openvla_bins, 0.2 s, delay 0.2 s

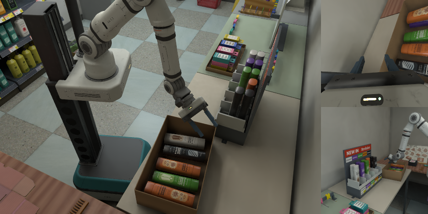R 187 87 965, 59 80 -12, -74 59 33, 60. Base. Camera 937, -1 -71 -71

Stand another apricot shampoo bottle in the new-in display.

119 140 119 150 146 134 139 128 128 128
